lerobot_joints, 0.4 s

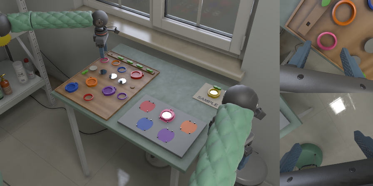R joints 108 66 -95 93 98 -101 28, 774 -524 269, 0 0 -100, 0 -100 0, 110. L joints 87 54 -89 85 88 -88 -11, 873 433 65, 0 0 -100, -67 -74 0, 61. Torso joints 540. Camera 274 -820 995, 41 62 -67, 82 -57 -2
{"right_j1.pos": 107.7, "right_j2.pos": 65.9, "right_j3.pos": -94.7, "right_j4.pos": 93.4, "right_j5.pos": 97.8, "right_j6.pos": -100.7, "right_j7.pos": 28.0, "right_grip.pos": 100, "left_j1.pos": 87.3, "left_j2.pos": 54.1, "left_j3.pos": -89.0, "left_j4.pos": 85.1, "left_j5.pos": 88.3, "left_j6.pos": -88.3, "left_j7.pos": -11.0, "left_grip.pos": 56, "t1.pos": 540.0}

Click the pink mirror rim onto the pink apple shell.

{"right_j1.pos": 108.0, "right_j2.pos": 65.7, "right_j3.pos": -94.6, "right_j4.pos": 93.2, "right_j5.pos": 97.9, "right_j6.pos": -101.0, "right_j7.pos": 28.0, "right_grip.pos": 100, "left_j1.pos": 88.1, "left_j2.pos": 54.0, "left_j3.pos": -91.3, "left_j4.pos": 85.1, "left_j5.pos": 88.9, "left_j6.pos": -86.6, "left_j7.pos": -10.9, "left_grip.pos": 56, "t1.pos": 535.0}
